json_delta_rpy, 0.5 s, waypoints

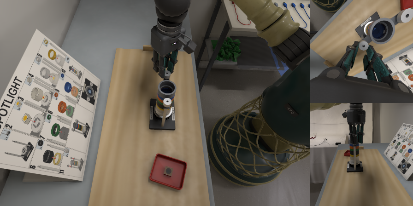R 683 -265 211, 1 1 -100, 98 21 1, 24. Camera 895 86 655, -25 -46 -85, -91 41 5

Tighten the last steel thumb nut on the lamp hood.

{"arm": {"position": {"x": -18.9, "y": 6.3, "z": 0.5}, "rotation": {"roll": -0.1, "pitch": 0.6, "yaw": -58.0}, "grip": 0.16}}
